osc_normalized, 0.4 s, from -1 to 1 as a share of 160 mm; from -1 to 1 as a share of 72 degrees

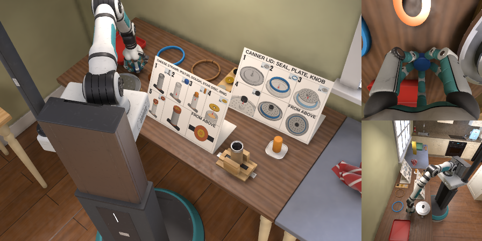R 642 172 42, 0 0 -100, -21 98 0, 34, tips 0 -24 146, 23 -8 146, 15 21 146, -15 20 146, -23 -8 146. Base. Camera -732 -573 1483, 58 23 -78, 26 -96 -9

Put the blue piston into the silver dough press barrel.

[-0.006, 0.002, 0.173, 0.000, 0.000, 0.000, 0.76, 0.000, 0.000, 0.000, 0.000, 0.000, 0.000, 0.000, 0.000, 0.000, 0.000, 0.000, 0.000, 0.000, 0.000, 0.000, 0.000, 0.000, 0.000]
